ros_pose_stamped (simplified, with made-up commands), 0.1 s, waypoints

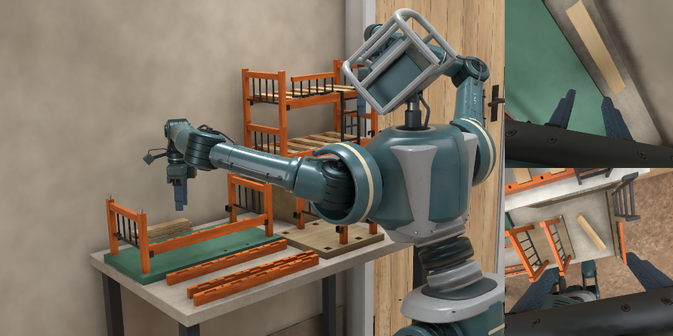R 328 -209 1121, -1 0 -100, 0 -100 0, 110. L 588 300 892, 3 0 -100, 71 -71 2, 41. Base. Camera -951 1209 1406, 78 -59 -23, -61 -79 -4
right_pose: {position: {x: 0.3284, y: -0.2088, z: 1.1213}, orientation: {x: -1.000, y: 0.000, z: 0.003, w: 0.001}}
right_gripper: {position: 0.1100}
left_pose: {position: {x: 0.5884, y: 0.3002, z: 0.8919}, orientation: {x: 0.923, y: 0.384, z: 0.013, w: 0.006}}
left_gripper: {position: 0.0412}
base: {forward: 0.0000, left: 0.0000, turn_left: 0.000}

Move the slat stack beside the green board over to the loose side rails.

right_pose: {position: {x: 0.3284, y: -0.2086, z: 1.1213}, orientation: {x: -1.000, y: 0.000, z: 0.000, w: 0.000}}
left_pose: {position: {x: 0.6032, y: 0.2990, z: 0.8849}, orientation: {x: 0.874, y: 0.486, z: 0.014, w: 0.007}}
left_gripper: {position: 0.0421}
base: {forward: -0.0003, left: -0.0003, turn_left: 0.000}
